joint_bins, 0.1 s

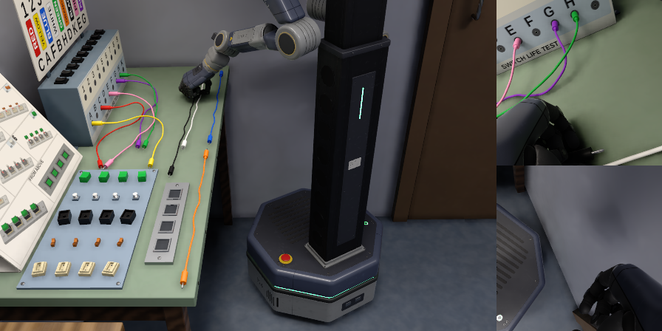R joints 73 -40 3 93 11 -52 -83, 71 -242 694, -50 0 -87, 87 0 -50, 9, tips 18 30 107, 18 65 108, 6 43 74, -10 40 66, -21 39 60. L joints 19 -31 -4 100 -39 -42 82, 291 313 777, 22 -8 -97, -34 -94 0, 9, tips 17 -30 106, 18 -65 108, 6 -43 74, -10 -40 66, -21 -40 59. Torso joints 692. Base. Camera -1093 826 1531, 73 -37 -58, -47 -88 -4

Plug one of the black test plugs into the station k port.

128 128 128 128 128 128 128 25 128 128 128 128 128 128 128 128 128 128 128 128 128 128 128 128 128 128 128 128 128 128 8 128 126 127 128 130 128 128 128 128 128 128 128 128 128 128 128 128 128 128
